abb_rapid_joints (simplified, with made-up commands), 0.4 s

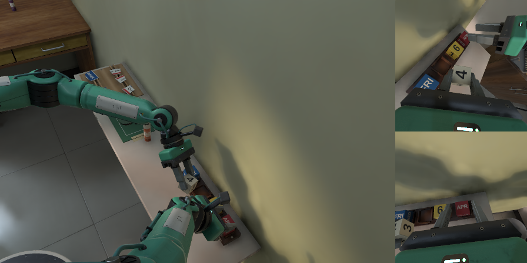R joints -49 136 15 111 33 -34 -68, 663 -409 96, 70 -13 -70, -17 -99 1, 51. L joints 79 -5 -85 53 -68 56 -23, 658 -253 95, -11 -70 -70, -91 -22 36, 39. Torso joints 635. Camera 297 -626 894, 48 47 -74, 75 -66 7
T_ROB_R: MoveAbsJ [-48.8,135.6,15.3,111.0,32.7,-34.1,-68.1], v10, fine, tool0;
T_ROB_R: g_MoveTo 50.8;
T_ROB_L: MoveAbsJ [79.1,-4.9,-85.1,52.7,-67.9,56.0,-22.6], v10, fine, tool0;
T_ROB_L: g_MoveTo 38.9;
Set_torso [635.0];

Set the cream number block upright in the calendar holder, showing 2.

T_ROB_R: MoveAbsJ [-48.8,135.6,15.3,111.1,32.7,-34.1,-68.1], v10, fine, tool0;
T_ROB_L: MoveAbsJ [77.0,-15.2,-80.1,31.0,-67.3,61.7,-61.8], v300, fine, tool0;
T_ROB_L: g_MoveTo 29.3;
